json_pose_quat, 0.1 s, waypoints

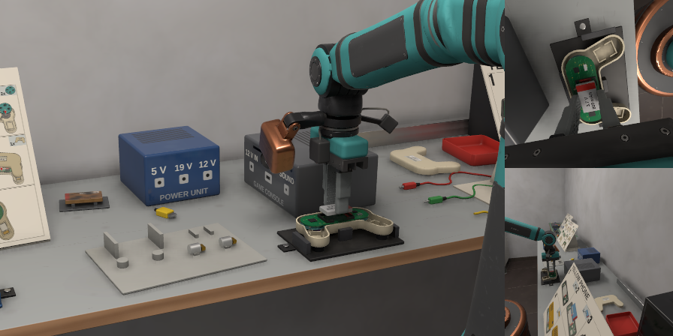R 513 -42 62, 0 0 -100, -100 -3 0, 27. Camera -591 572 542, 87 -37 -32, -39 -92 1
{"arm": {"position": [0.513, -0.042, 0.062], "rotation": [0.000, 0.717, -0.697, 0.001], "gripper": 0.027}}

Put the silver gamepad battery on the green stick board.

{"arm": {"position": [0.512, -0.042, 0.057], "rotation": [0.000, 0.714, -0.700, 0.000], "gripper": 0.024}}
